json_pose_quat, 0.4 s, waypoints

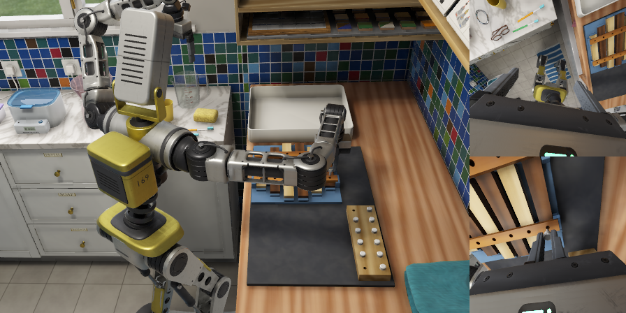R 449 -414 97, 0 0 -100, 57 -82 0, 14. L 322 111 427, 0 0 -100, 0 -100 0, 110. Base. Camera -727 -1005 1132, 61 52 -60, 62 -78 -6
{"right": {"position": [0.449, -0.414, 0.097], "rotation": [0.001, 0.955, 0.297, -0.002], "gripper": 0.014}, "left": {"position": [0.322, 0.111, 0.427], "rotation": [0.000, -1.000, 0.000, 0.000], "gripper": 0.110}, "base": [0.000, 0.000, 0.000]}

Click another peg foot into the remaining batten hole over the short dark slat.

{"right": {"position": [0.449, -0.414, 0.078], "gripper": 0.000}}
